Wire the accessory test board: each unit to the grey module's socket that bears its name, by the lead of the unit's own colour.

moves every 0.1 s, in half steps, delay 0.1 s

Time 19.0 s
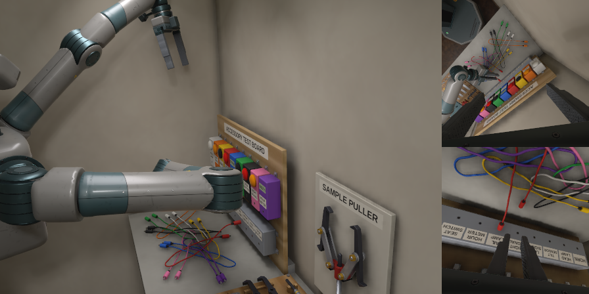C516 R490643554558570543440501580022e495583454 L461522598522597494528500596128e388500557

R450514565500430500503
R449526572501428502500
R448536580499428503500e501496497
R447544582499428503500e498492514
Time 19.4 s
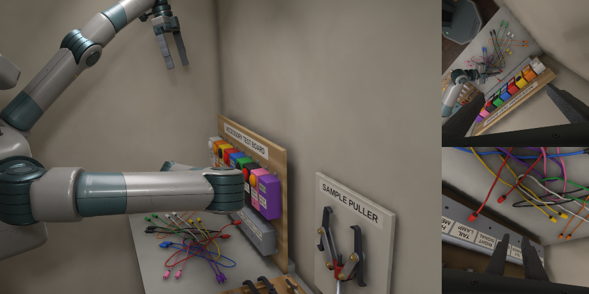C516 R483646564539570560416500554025e495582450 L461522598522597494528500596128e388501558

R447548582498428501500
R451552580498428501500
R453558577498428501500
R457560571500432500500
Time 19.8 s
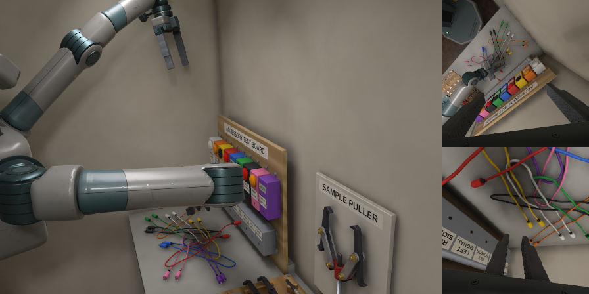C516 R474657579507571570400500510025e494579457 L461522598522597494528500596128e388500557

R470552560502446499500
R482542545502466499500
R491528527502482499500
hold
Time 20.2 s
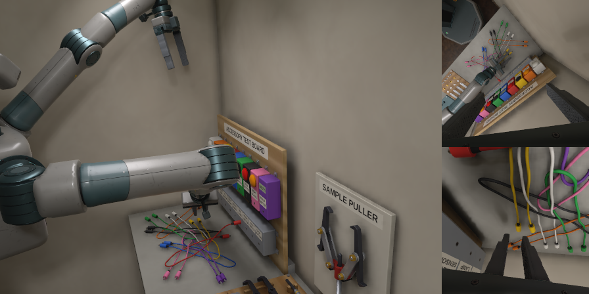C516 R470664587490571570401500486025e492574467 L461522598522597493528500596128e388500557

R496506502500498500500
hold
hold
hold
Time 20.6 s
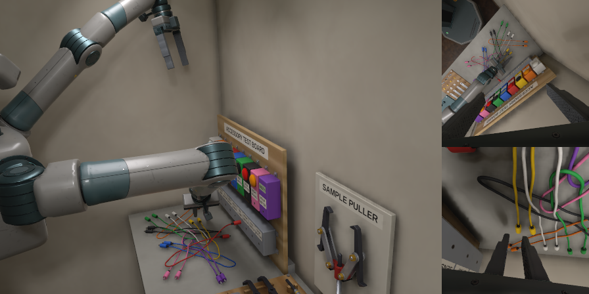C516 R470665588489571570401500484025e491573470 L461522598522597494528500596128e388500557

hold
hold
R495498498
R494500496
hold
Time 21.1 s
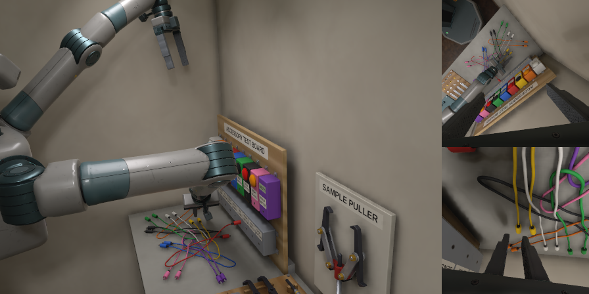C516 R470665588489571570401500484025e491573470 L461522598522597493528500596128e388500557

R495500498
hold
hold
R495508503
R494516505
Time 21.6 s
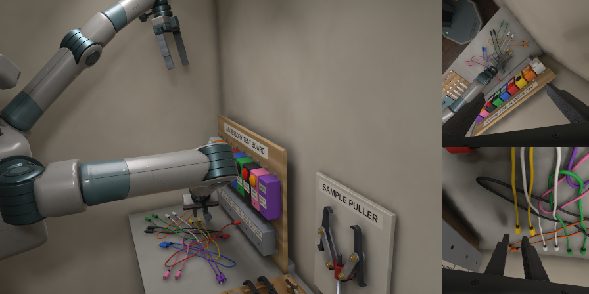C516 R470666588489571570401500484025e491574470 L461522598522597494528500596128e388500557

R494526510
R494530510
R494528510
R495524507
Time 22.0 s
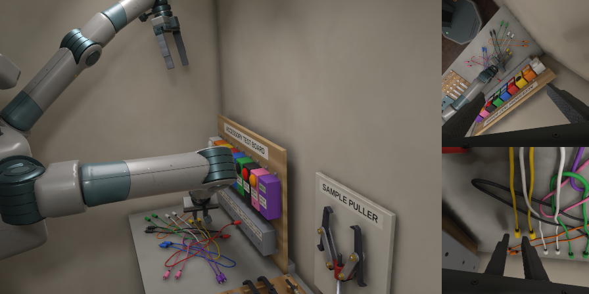C516 R469669589489571570401500484025e491577471 L461522598522597494528500596128e388500557

R494514505
hold
R496500500
hold
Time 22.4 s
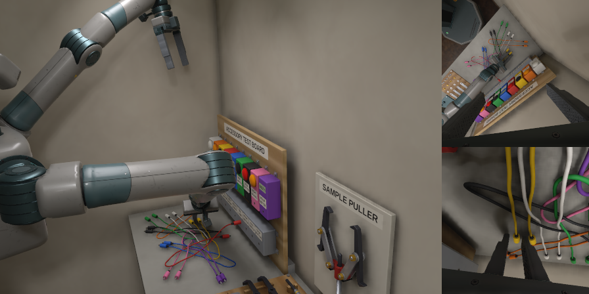C516 R469673591489571570401500484025e490580473 L461522598522597493528500596128e388500557

hold
R497500499500500500474
hold
hold
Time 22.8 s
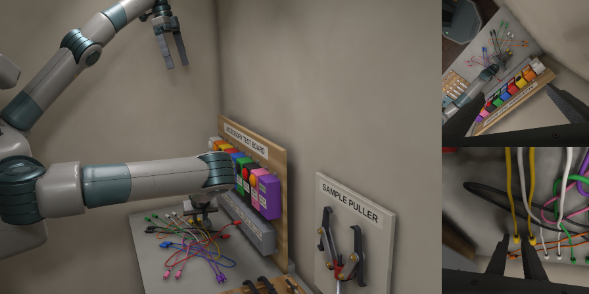C516 R469673591489571570401500484012e490580473 L461522598522597494528500596128e388500557

hold
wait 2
R499486494
R499472489500502500500
R500452487500506500500
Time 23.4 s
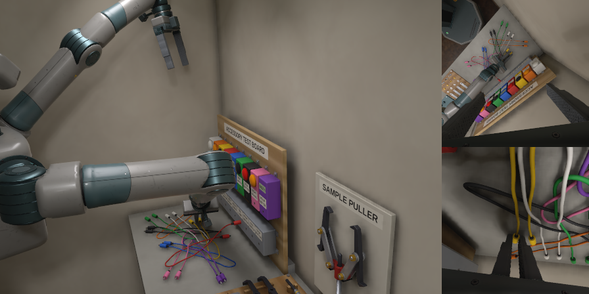C516 R469672590489571570401500484012e490579472 L461522598522597493528500596128e388500557

R495438489498510501500
R489428505498522501500
R483422524500534500500
R478424549500550500500
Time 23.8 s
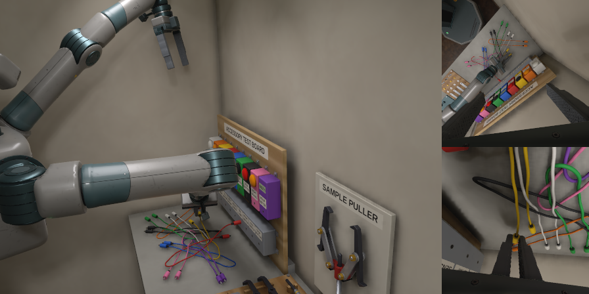C516 R469662589494571570400499492012e492577468 L461522598522597494528500596128e388500557

R478428564502564499500
R484444566504570498500e461534596
R492462555503574496500e454528601
R503478541503574496500
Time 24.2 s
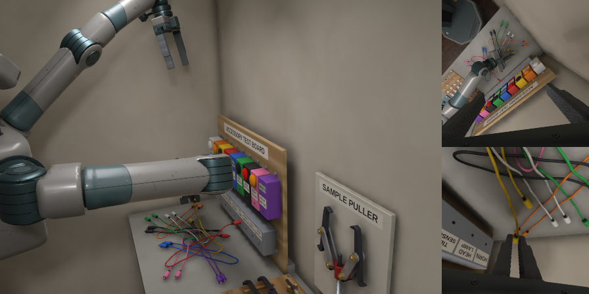C516 R466653598515572568402499522012e488582477 L461522598522597494528500596128e388500557

R511488530504572498500
R518494522504570498500
R521502516503566496500
R527508513503566496500
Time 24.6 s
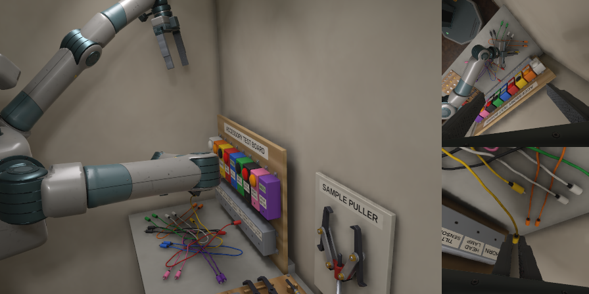C516 R467650604542571557419500559012e480586493 L461522598522597493528500596128e388500557

R530514512501568497500
R535518512501568497500
R535518512501562497500
R534516510500548496500
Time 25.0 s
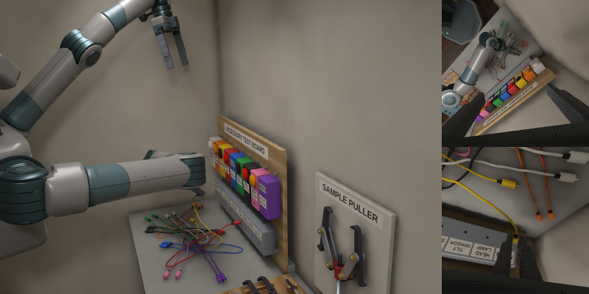C516 R473653607563569534452500588012e465591510 L461522598522597494528500596128e388500557

R531514509501530497500
R522508505
R512502501502506499500
hold
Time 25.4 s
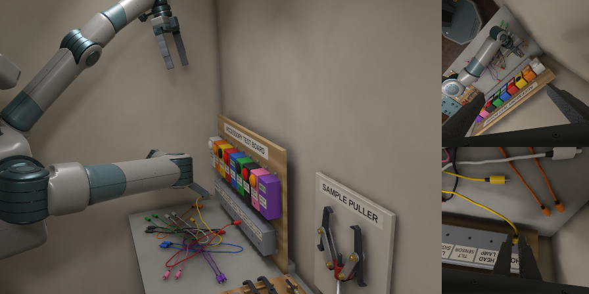C516 R478655609569569523468501595012e460592515 L461522599522597493528500596128e388500557

hold
hold
hold
hold
